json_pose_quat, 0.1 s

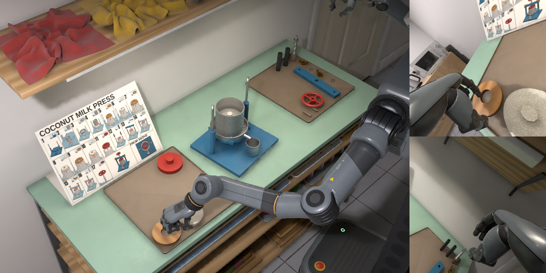R 490 -403 1162, 34 1 -94, 94 0 34, 27, tips 17 25 123, 25 68 124, 6 68 125, -13 40 66. L 517 639 830, -5 7 -100, -70 -72 -1, 25, tips 17 -17 123, 26 -75 125, 6 -44 75, -13 -40 66. Base. Camera -144 1377 2236, 42 -57 -70, -81 -59 0
{"right": {"position": [0.490, -0.403, 1.162], "rotation": [0.120, 0.698, 0.695, 0.125], "gripper": 0.027, "thumb": [0.017, 0.025, 0.123], "index": [0.025, 0.068, 0.124], "middle": [0.006, 0.068, 0.125], "ring": [-0.013, 0.040, 0.066]}, "left": {"position": [0.517, 0.639, 0.830], "rotation": [0.023, -0.925, 0.376, 0.036], "gripper": 0.025, "thumb": [0.017, -0.017, 0.123], "index": [0.026, -0.075, 0.125], "middle": [0.006, -0.044, 0.075], "ring": [-0.013, -0.040, 0.066]}, "base": [0.000, 0.000, 0.000]}

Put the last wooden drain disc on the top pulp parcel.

{"right": {"position": [0.489, -0.403, 1.162], "index": [0.025, 0.069, 0.124]}, "left": {"position": [0.517, 0.636, 0.814], "gripper": 0.026, "thumb": [0.017, -0.018, 0.123]}}
